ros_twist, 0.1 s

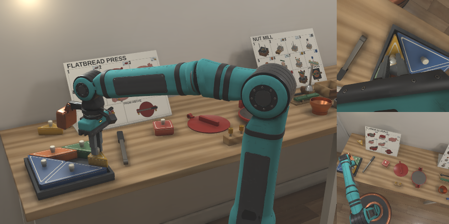R 126 496 949, 0 -1 -100, -99 13 0, 17. Base. Camera -957 -107 1593, 88 29 -39, 30 -95 -2

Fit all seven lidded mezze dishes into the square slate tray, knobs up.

twist: {linear: {x: -0.004, y: -0.009, z: -0.024}, angular: {x: 0.00, y: 0.00, z: 0.00}}
gripper: {position: 0.000}
cmd_vel: {linear: {x: 0.000, y: 0.000}, angular: {z: 0.00}}
